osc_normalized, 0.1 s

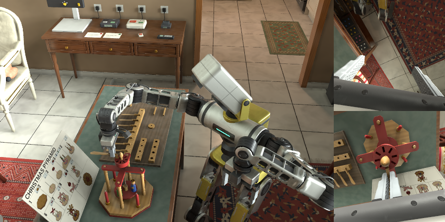R 485 -307 1084, 0 0 -100, 78 63 0, 5. L 311 230 1150, 0 0 -100, 0 100 0, 110. Base. Camera 1022 627 2097, -54 -59 -60, -72 69 -2

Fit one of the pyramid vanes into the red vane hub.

[-0.001, 0.000, -0.014, 0.000, 0.000, 0.000, 0.99, 0.000, 0.000, 0.000, 0.000, 0.000, 0.000, -1.00, 0.000, 0.000, 0.000]
